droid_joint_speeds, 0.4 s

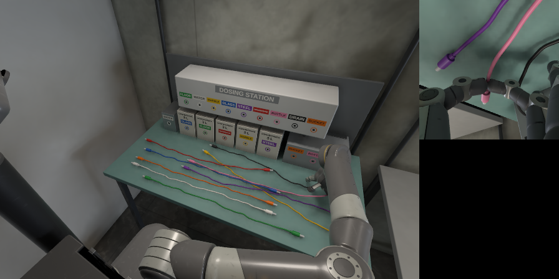R joints 77 78 87 90 -119 88 -58, 652 -364 863, 27 -20 -94, 67 74 4, 0, tips 0 -15 159, 30 100 174, 0 7 161, -30 91 178. Torso joints 675. Base. Camera -73 -213 1648, 65 40 -65, 50 -86 -2

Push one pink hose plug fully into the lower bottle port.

[0.01, -0.03, 0.02, 0.00, 0.04, 0.00, -0.06, 1.00, 0.000, 0.000, 0.000, 0.000, -0.010, 0.002, 0.000, 0.000, 0.000, 0.000, 0.005, -0.002, 0.000, 0.000, 0.000, 0.000]
